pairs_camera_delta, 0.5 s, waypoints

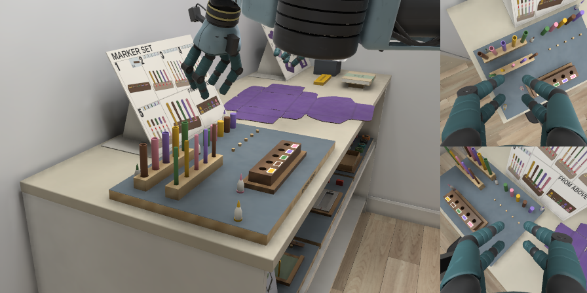R 182 -247 1194, -53 83 14, -32 -36 88, 29, tips 19 -22 131, 19 24 131, -19 24 131, -19 -23 131. L -21 -120 847, -18 77 62, 79 -26 55, 27, tips 19 21 131, 19 -22 131, -19 -22 131, -19 22 131. Base. Camera 456, 3 -93 -37

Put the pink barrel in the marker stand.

R: rotation rx=+0.1 ry=+0.0 rz=+0.0 grip=-2 thumb thumb_x=+0 thumb_y=+0 thumb_z=+0 index index_x=+0 index_y=-2 index_z=+1 middle middle_x=+0 middle_y=-2 middle_z=+1 ring ring_x=+0 ring_y=+1 ring_z=+1 | L: position x=-53 y=-10 z=+60 rotation rx=+10.4 ry=+13.8 rz=+15.7 grip=-1 thumb thumb_x=+0 thumb_y=+0 thumb_z=+0 index index_x=+0 index_y=+0 index_z=+0 middle middle_x=+0 middle_y=+0 middle_z=+0 ring ring_x=+0 ring_y=+0 ring_z=+0 | base forward=+0 left=+0 turn_left=+0.0
